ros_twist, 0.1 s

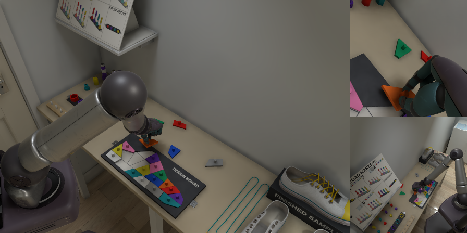R 459 186 66, 0 0 -100, 73 68 0, 1, tips 15 34 125, 16 56 127, 6 45 65, -10 41 58, -22 41 53. Camera 208 -582 955, 31 65 -69, 90 -43 1

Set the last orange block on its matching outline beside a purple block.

twist: {linear: {x: -0.040, y: -0.042, z: -0.063}, angular: {x: 0.00, y: 0.00, z: 0.00}}
gripper: {position: 0.000}
thumb: {thumb_x: 0.000, thumb_y: 0.000, thumb_z: 0.000}
index: {index_x: 0.000, index_y: 0.000, index_z: 0.000}
middle: {middle_x: 0.000, middle_y: 0.000, middle_z: 0.000}
ring: {ring_x: 0.000, ring_y: 0.000, ring_z: 0.000}
little: {little_x: 0.000, little_y: 0.000, little_z: 0.000}
